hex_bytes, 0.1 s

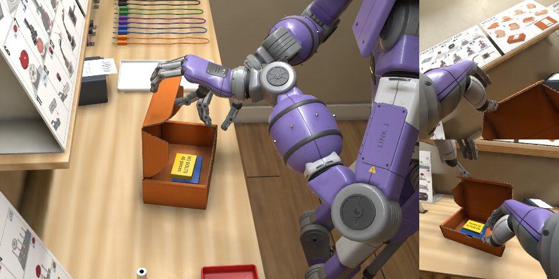R 44 799 1077, -19 85 -49, -98 -16 10, 21, tips 15 29 124, 21 64 125, 4 65 125, -13 65 121. L -56 662 994, -70 69 18, 69 72 -8, 46, tips 15 -16 124, 21 -77 125, 4 -77 125, -13 -77 122. Base. Camera 909, 2 62 79, 100 -4 0

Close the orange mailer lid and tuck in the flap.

73D82A7477B37FC779C738008008008008008008008008008008008008267D67F57247E07ED85E800800800800800800800800800800800800800800800
